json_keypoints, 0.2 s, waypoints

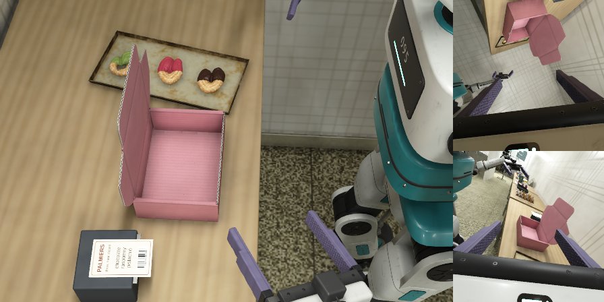R 356 -317 232, 28 94 -19, 92 -21 33, 128. L 365 260 286, 40 -89 -20, 90 34 27, 128. Base. Camera 443 661 1094, -1 -56 -83, -100 1 0
{"right": {"points": [321.7, -430.0, 254.3, 287.7, -301.3, 207.8, 423.9, -332.9, 256.1]}, "left": {"points": [317.3, 367.0, 310.5, 432.0, 285.1, 306.2, 298.6, 234.3, 266.8]}, "base": [0.0, 0.0, 0.000]}

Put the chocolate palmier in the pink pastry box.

{"right": {"points": [317.9, -416.9, 221.0, 312.6, -278.0, 197.3, 438.1, -345.1, 237.9]}, "left": {"points": [327.1, 368.9, 279.9, 438.6, 285.6, 280.1, 308.7, 231.1, 285.4]}, "base": [0.1, 0.0, 0.000]}
